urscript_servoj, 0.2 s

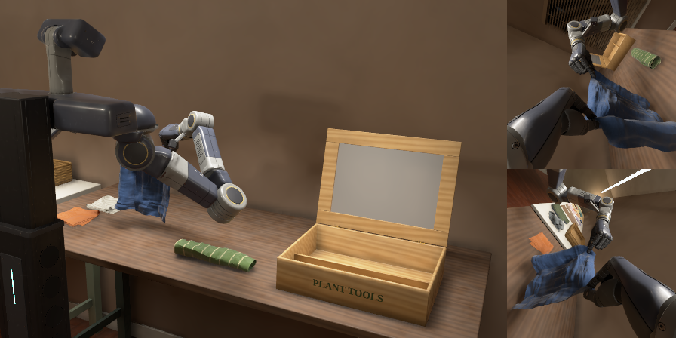R joints 49 59 -56 114 88 -68 -43, 451 -52 1125, 45 35 -82, -1 92 39, 0, tips 15 38 125, 17 52 126, 6 45 63, -10 43 56, -22 42 51. L joints 60 60 -55 112 95 -74 -52, 459 132 1124, 48 -27 -83, -3 94 -33, 0, tips 14 -39 126, 16 -52 126, 6 -44 63, -10 -43 57, -22 -42 51. Torso joints 604. Base. Camera -1009 -1137 1538, 86 44 -25, 46 -89 2
servoj([0.8535, 1.0280, -0.9826, 1.9916, 1.5310, -1.1789, -0.7577]) # right
rq_move(255) # right
set_thumb([0.015, 0.038, 0.125]) # right
set_index([0.017, 0.052, 0.126]) # right
set_middle([0.006, 0.045, 0.063]) # right
set_ring([-0.010, 0.043, 0.056]) # right
set_little([-0.022, 0.042, 0.051]) # right
servoj([1.0507, 1.0554, -0.9512, 1.9534, 1.6652, -1.2850, -0.9162]) # left
rq_move(255) # left
set_thumb([0.014, -0.039, 0.126]) # left
set_index([0.016, -0.052, 0.126]) # left
set_middle([0.006, -0.044, 0.063]) # left
set_ring([-0.010, -0.043, 0.057]) # left
set_little([-0.022, -0.042, 0.051]) # left
set_torso([0.604])
set_base([0.000, 0.000, 0.0000])

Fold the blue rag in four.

servoj([0.8862, 1.0076, -0.9894, 2.0663, 1.5201, -1.1934, -0.7142]) # right
set_thumb([0.017, 0.060, 0.117]) # right
set_index([0.020, 0.033, 0.118]) # right
servoj([1.0956, 1.0317, -0.9448, 2.0222, 1.6859, -1.3136, -0.8849]) # left
set_thumb([0.016, -0.054, 0.121]) # left
set_index([0.018, -0.040, 0.121]) # left
set_middle([0.006, -0.045, 0.063]) # left
set_little([-0.021, -0.042, 0.051]) # left
set_base([0.000, 0.000, -0.0002])
